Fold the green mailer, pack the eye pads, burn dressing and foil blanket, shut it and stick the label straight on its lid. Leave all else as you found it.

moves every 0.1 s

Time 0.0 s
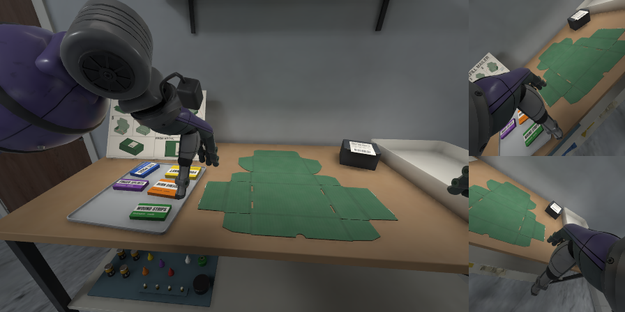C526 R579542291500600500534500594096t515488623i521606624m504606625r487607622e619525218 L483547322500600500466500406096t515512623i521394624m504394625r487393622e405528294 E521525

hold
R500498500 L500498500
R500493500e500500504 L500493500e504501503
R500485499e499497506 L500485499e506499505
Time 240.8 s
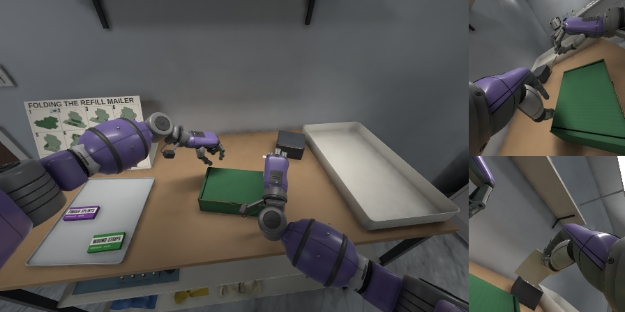C542 R529605356520541589503409541000t516543623i521554625m504553625r488550621e579598259 L483613364523597510412525461014t515474624i515434625m506457574r490460566e416561288 E500542

R460508462500497500500e486512488 L500501499
R460509467499497500500
R461510473500497500500
R462513484500498500500t501511496i500492497m501496498r500499500
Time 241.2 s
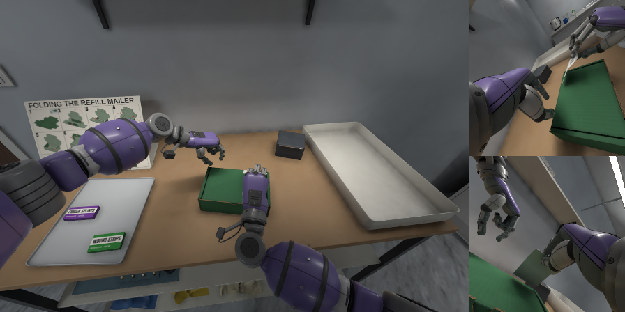C542 R513609343517541590501409541000t516543623i521554625m504553625r488550621e572603254 L483612364523597510412526461014t515474624i515434625m506457574r490460566e416561288 E500542

R465515494500498500500
R467515503
R471515508
R480517507
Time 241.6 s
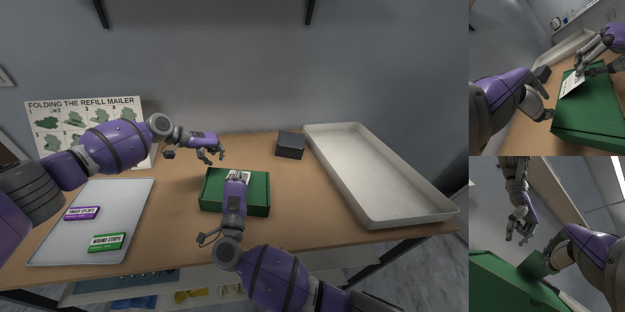C542 R500615344516541590501409541000t516543623i521553625m505553625r488549621e560605255 L483612364523597510412526461014t515474624i515434625m506457574r490460566e416561288 E500542

R490520503499500500500
R497520497
R499518492e497501498
R500519490
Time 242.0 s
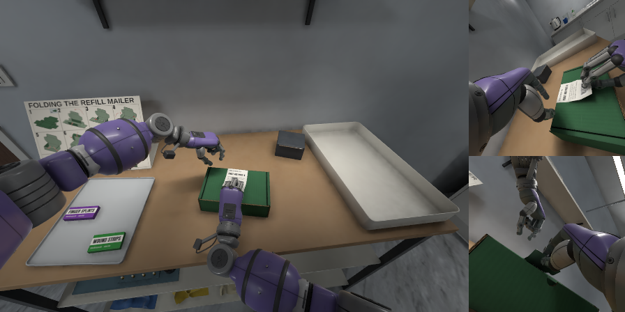C542 R498622343516541590501409542000t516543623i521553625m505553625r488549621e555606255 L483613364523597510412526461014t515474624i515434625m506457574r490460566e416561288 E500542

R500519491
R500520492r500498499
R500522492
R501528493
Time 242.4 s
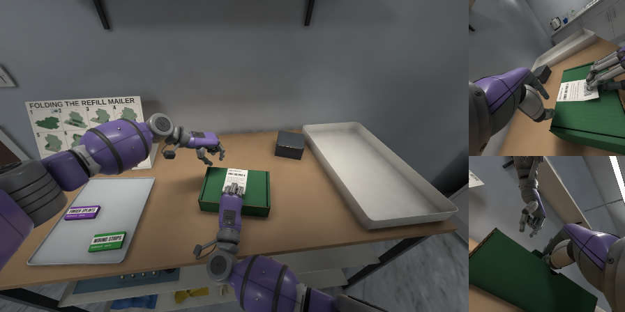C542 R498626341515541590502409541000t516547623i522557626m505557626r486554623e554607255 L483613365523597510412526461014t515474624i515434625m506457574r490460566e416561289 E500542

R502531495
R500501502500500500500 L499502503
R500501503t501505496r502493497 L499501503
R499502503
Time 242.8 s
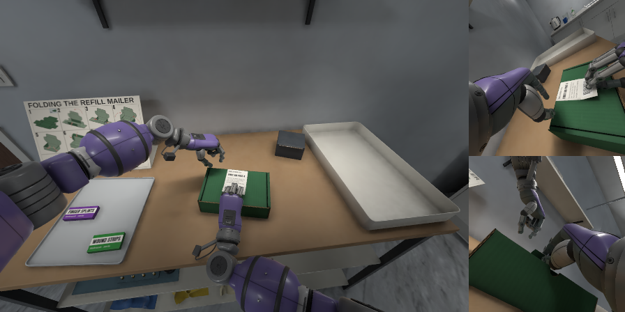C542 R498625340515543589502410543000t516546623i521556626m505556626r487553622e555607253 L483613364524597510412525461014t515474624i515434625m506457574r490460566e416561288 E500542

hold
hold
hold
R500504500
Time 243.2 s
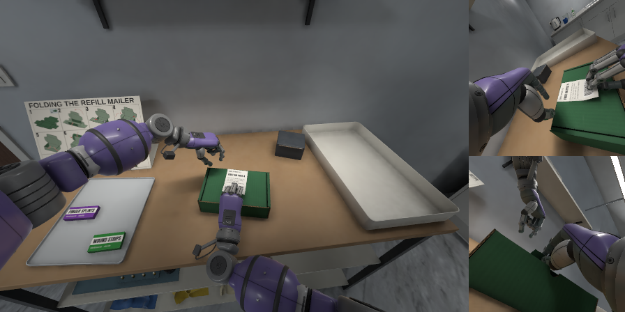C542 R498625340515541590502409542000t516545623i521556626m505555625r487553622e555607253 L483613364523597510412526461014t515474624i515434625m506457574r490460566e416561288 E500542

R500503500
R500502500
R500501500
R500501500500500500500i499491496m500496498r500498499
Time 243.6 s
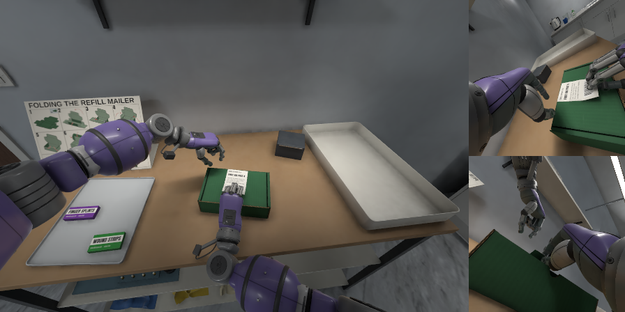C542 R498625340515541590502409542000t516544623i521555626m505555625r487552622e555607253 L483613364523597510412526461014t515474624i515434625m506457574r490460566e416561288 E500542

R501500500
R501500499
R502498498497498502500t501512495i499493497
R503496496494497504500
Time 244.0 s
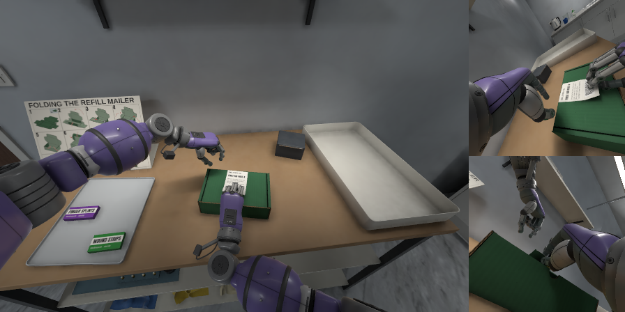C542 R498624340513545589503411545000t516543623i521554625m504554625r487551621e556607253 L483613364524597510412526461014t515474624i515434625m506457574r490460566e416561288 E500542

R504495495494497504500
R503497494495497503500
R502500494
R501502494
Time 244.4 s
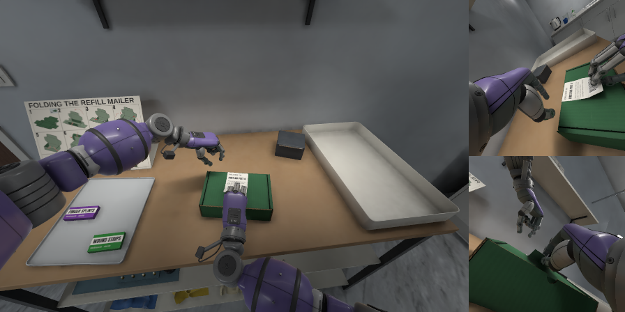C542 R499624337508550586504413550000t516543623i521554625m504555625r487551621e561607251 L483613364524597510412526461014t515474624i515434625m506457574r490460566e416561288 E500542

hold
hold
hold
hold
Rt501513495i500493498r501500500
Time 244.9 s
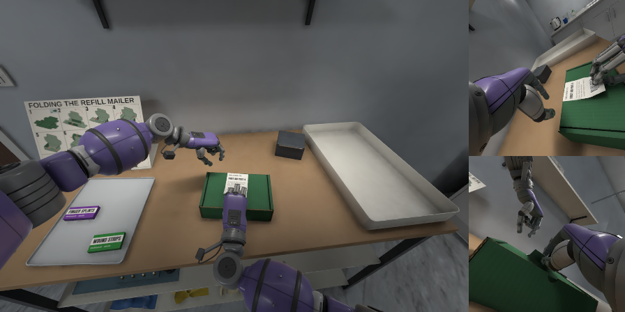C542 R499624337508550586504413550000t516543623i521554625m504555625r487552621e561607250 L483613364523597510412526461014t515474624i515434625m506457574r490460566e416561288 E500542

R500500500
hold
hold
L501506486500498500500
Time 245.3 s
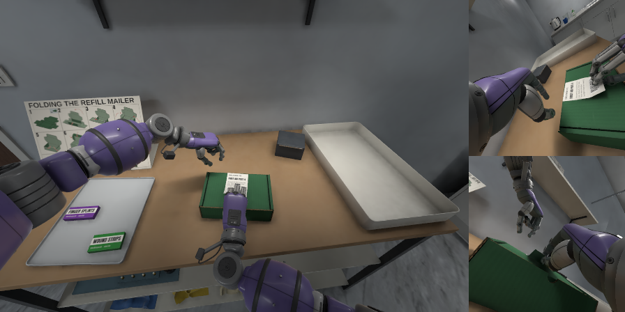C542 R499624337508550586504413550000t516544623i521555626m504555625r488552622e561607250 L483613364523597510412526461014t515474624i515434625m506457574r490460566e416561288 E500542

L502512472500497500500
R500500499 L502516466500496500500
L503516469500496499500
L502518481
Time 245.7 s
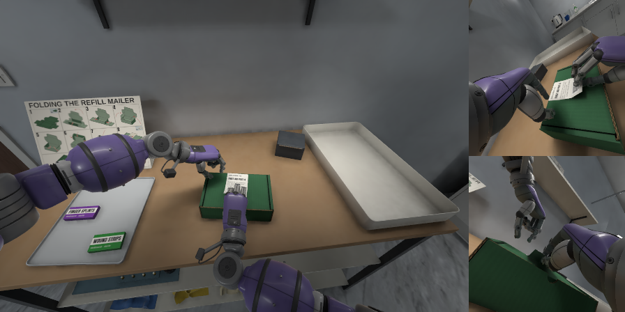C542 R500624337508550586504413550000t516544623i521555626m504555625r488553622e562607250 L484618354523597511413525457014t515474624i515434625m506457574r490460566e407562281 E500542

L501519491
L501517499e505505499
L501513500
L500508500
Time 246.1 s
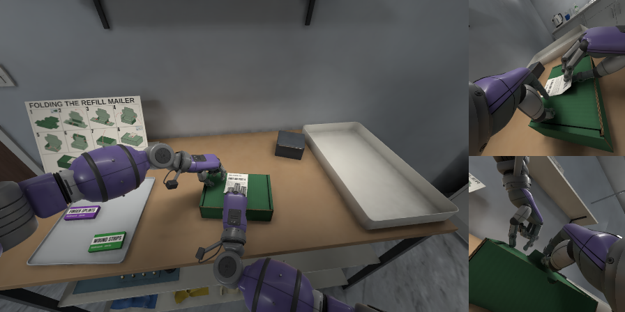C542 R499624337508550586505413549000t516544623i521555626m504555625r488552622e561607251 L484624351524596512414526456013t516473624i515434625m506457574r490460566e408565281 E500542

Lt499501501
Rr500498499 L501508500
hold
Lt498503501
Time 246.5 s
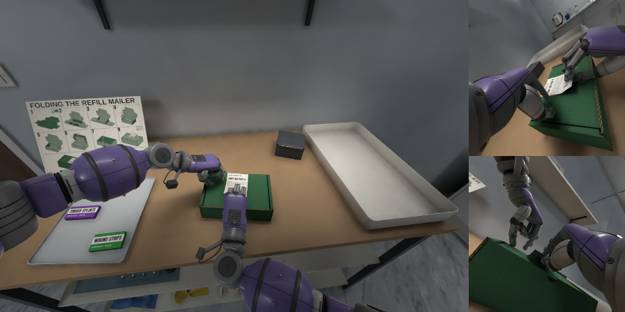C542 R500624337508550586504413550000t516544623i521555626m504555625r488552622e561607251 L484624351523597512414526456012t516472624i515434625m506457574r490460566e408565281 E500542

Lt498504501
R501498501
R501495502
R500494503 Lt497505501
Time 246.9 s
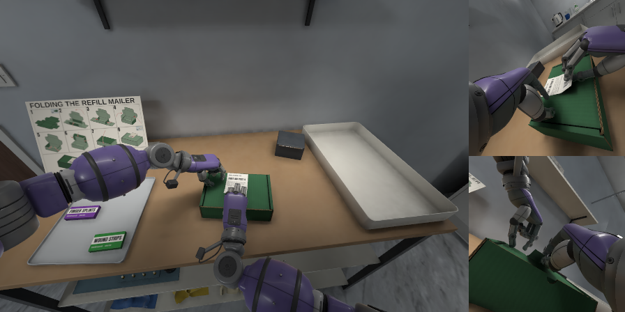C542 R500623338508550586504413550000t516544623i521555626m504555625r488552621e562607251 L484624351523597511414526456012t516472624i515434625m506457574r490460566e408565281 E500542

R500494503
R500494503
R501494503 Lt497505502
R501494504 Lt497505502
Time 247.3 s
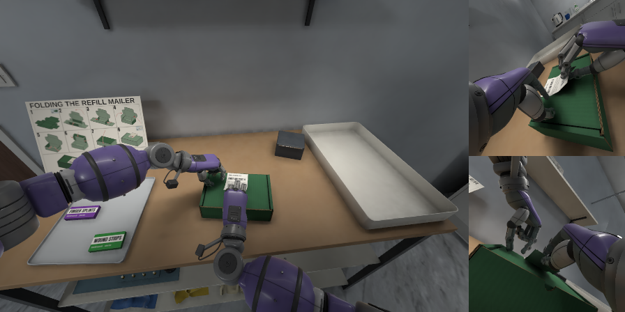C542 R500621338508550586504413550000t516544623i521555626m504555625r488551621e562607252 L484624351523597511414526456012t516472624i515434625m506457574r490460566e408565281 E500542

R500494504 Lt497506502
R500494503
R500494503 Lt496506501
R500494503
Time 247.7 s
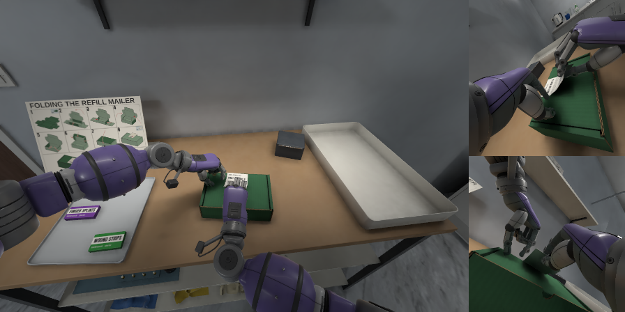C542 R500619339508550586505413550000t516544623i521555626m504555625r488551621e562606252 L484624351523597511414526455013t516473625i515434625m506457574r490460566e408565281 E500542

R501495503 Lt496506500
R500495503
R500495503 Lt496507500
R500494503
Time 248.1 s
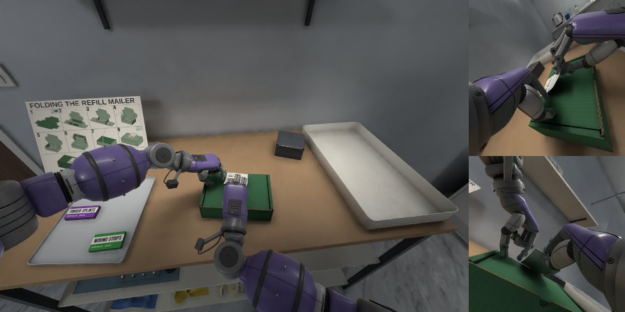C542 R500616340508550586505413550000t516544623i521555626m504555625r488551621e562606253 L484624351523597511414526456013t515473624i515434625m506457574r490460566e408565281 E500542

R501495503t500512494
R500495503
R500494502
R500494502 Lt496507501
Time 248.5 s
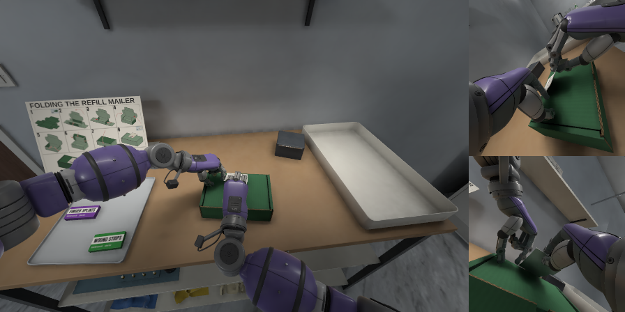C542 R500614341508550586505413550000t516544622i521555626m504555625r488551621e562606253 L484624351523597511414526456013t515473624i515434625m506457574r490460566e408565281 E500542

R500497502
R500499502
hold
Lt496507502
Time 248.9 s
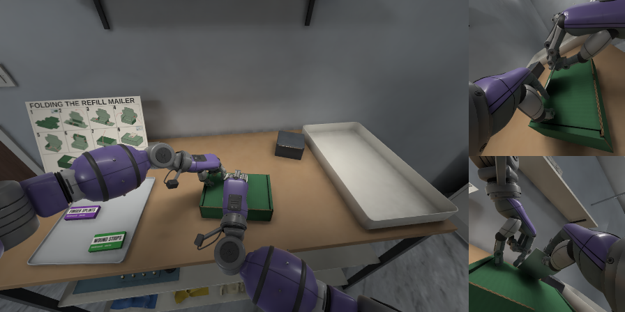C542 R500613341508550586505413550000t516544622i521555626m504555625r488551621e562606253 L484624351523597512414526456013t515473624i515434625m506457574r490460566e408565281 E500542

hold
hold
Lt496508501
R500501503
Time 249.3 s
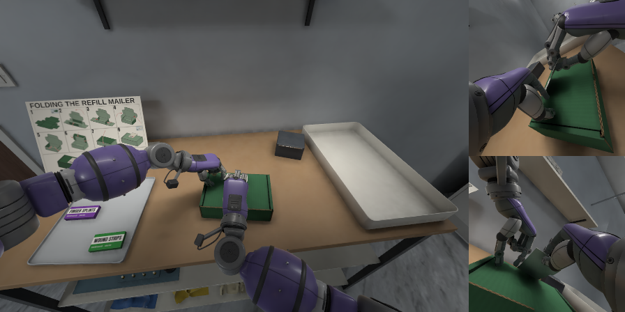C542 R500613341508550586505413550000t516544622i521555626m504555625r488551621e562606253 L484624351523597512414526456013t515473625i515434625m506457574r490460566e408565281 E500542

hold
hold
hold
R500500501
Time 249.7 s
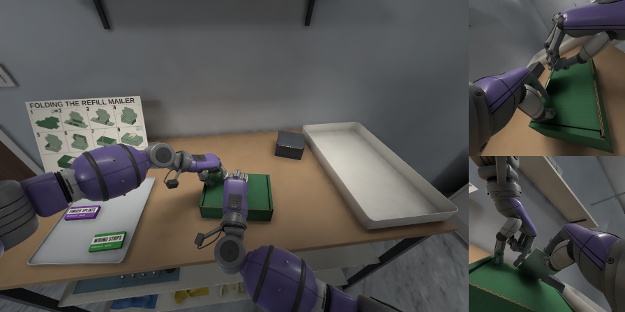C542 R500613341508550586505413550000t516544622i521555626m504555625r488551621e562606254 L484624351523597512414526456013t515473625i515434625m506457574r490460566e408565281 E500542

R500498501
R500496501
R500494501
R500494501
